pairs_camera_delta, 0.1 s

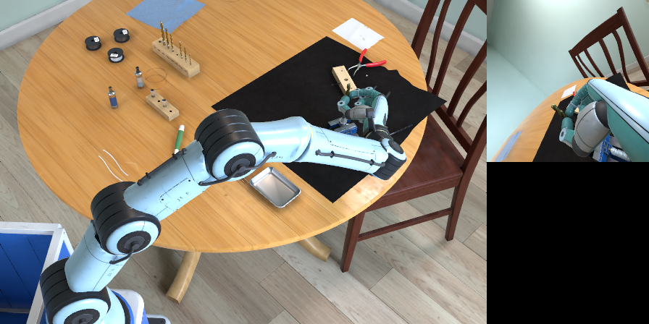R 268 -171 1569, -63 -39 67, 75 -51 42, 0, tips 21 44 128, 22 66 130, 8 54 75, -12 51 67, -26 50 61. Camera 1241, -1 -64 -77

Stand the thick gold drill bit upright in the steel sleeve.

position x=+0 y=+1 z=+2 thumb thumb_x=+1 thumb_y=+5 thumb_z=-2 index index_x=+1 index_y=-4 index_z=-2 middle middle_x=+0 middle_y=+0 middle_z=+0 ring ring_x=+0 ring_y=+0 ring_z=+0 little little_x=+1 little_y=+0 little_z=+1
